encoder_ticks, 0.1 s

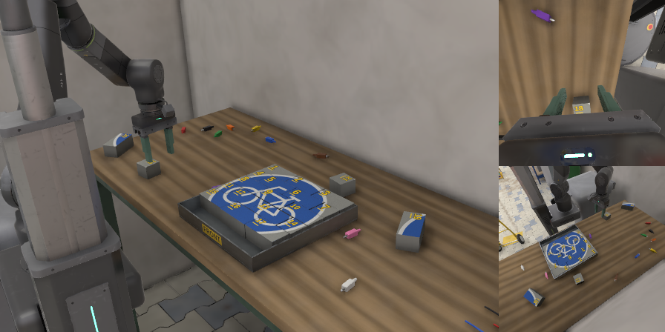R joints 52 26 106 -1 48 117, 237 -340 944, -1 0 -100, -20 98 0, 60. Torso joints 456. Camera -1097 134 1555, 79 -44 -43, -52 -85 -7
2642,2343,3255,2036,2599,3375,60,456

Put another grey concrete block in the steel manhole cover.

2571,2375,3212,2047,2606,3431,60,456
